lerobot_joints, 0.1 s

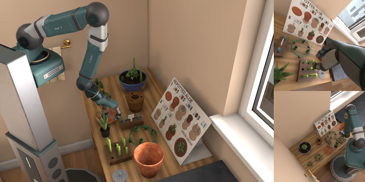R joints 67 64 139 -61 1, 204 -297 231, 1 0 -100, 38 -92 1, 25, tips 15 27 125, 22 67 126, 4 66 125. Torso joints 923. Base. Camera -568 -1023 1164, 65 47 -60, 57 -82 -3
{"j1.pos": 66.9, "j2.pos": 64.5, "j3.pos": 139.0, "j4.pos": -60.8, "j5.pos": 0.6, "grip.pos": 26, "thumb_x.pos": 15.0, "thumb_y.pos": 26.7, "thumb_z.pos": 124.8, "index_x.pos": 21.6, "index_y.pos": 66.8, "index_z.pos": 125.9, "middle_x.pos": 4.4, "middle_y.pos": 66.5, "middle_z.pos": 125.5, "t1.pos": 922.8, "forward.pos": 0.0, "left.pos": 0.0, "turn_left.pos": 0.0}

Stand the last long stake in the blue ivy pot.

{"j1.pos": 75.6, "j2.pos": 68.6, "j3.pos": 136.4, "j4.pos": -62.1, "j5.pos": -0.1, "grip.pos": 26, "thumb_x.pos": 15.0, "thumb_y.pos": 26.5, "thumb_z.pos": 124.8, "index_x.pos": 21.5, "index_y.pos": 67.8, "index_z.pos": 125.5, "middle_x.pos": 4.4, "middle_y.pos": 66.8, "middle_z.pos": 125.3, "t1.pos": 922.6, "forward.pos": 0.1, "left.pos": 0.0, "turn_left.pos": 0.0}
